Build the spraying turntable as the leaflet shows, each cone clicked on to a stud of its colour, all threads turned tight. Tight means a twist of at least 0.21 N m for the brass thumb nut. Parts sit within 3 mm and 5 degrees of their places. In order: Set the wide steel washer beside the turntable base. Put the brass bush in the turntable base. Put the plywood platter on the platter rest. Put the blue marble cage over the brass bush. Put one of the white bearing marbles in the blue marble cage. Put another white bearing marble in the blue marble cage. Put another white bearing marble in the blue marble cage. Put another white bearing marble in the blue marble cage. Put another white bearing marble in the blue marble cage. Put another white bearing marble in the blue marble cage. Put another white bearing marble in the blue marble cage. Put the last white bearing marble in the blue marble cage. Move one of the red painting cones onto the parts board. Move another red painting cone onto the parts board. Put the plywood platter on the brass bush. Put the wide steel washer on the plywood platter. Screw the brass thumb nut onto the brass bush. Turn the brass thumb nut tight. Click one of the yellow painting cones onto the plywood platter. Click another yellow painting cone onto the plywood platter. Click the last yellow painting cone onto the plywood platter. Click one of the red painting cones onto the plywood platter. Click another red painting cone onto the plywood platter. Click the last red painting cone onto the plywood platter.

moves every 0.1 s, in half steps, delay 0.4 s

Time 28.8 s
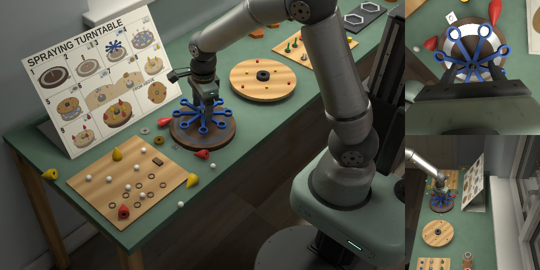C544 R501728514500600500459500591072e554612468

R500506500500502500511
hold
hold
hold
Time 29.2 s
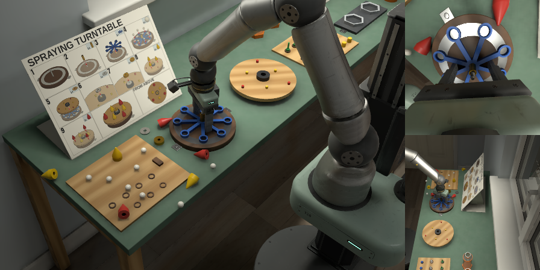C544 R501737514500600500459500591072e549615470

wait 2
R500468500
R500436497500500500460
R502414487500504500460
R503410472500514500462
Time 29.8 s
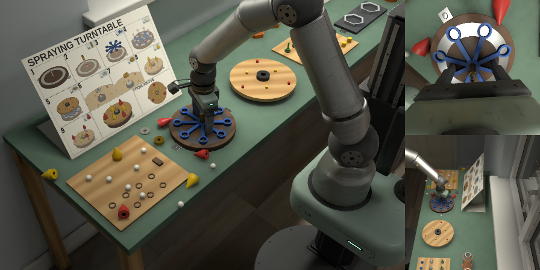C544 R501737514500600500460500592083e549615470

R507436438500532500500
R509474405499550499500
R511498390500556497500
R512512391500556500500
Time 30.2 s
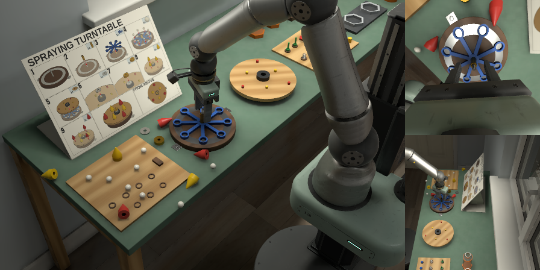C544 R502725512500600500461500592043e556611466

R510538404500550500500
R509560422499542499500
R504556446497530500500
R503538469499518501500
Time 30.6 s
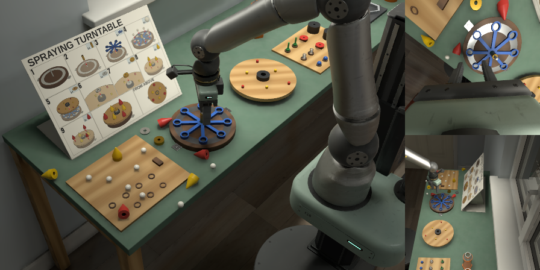C544 R504717491500600501498499600042e571605457

R502518487
hold
R500500500500500500500
hold
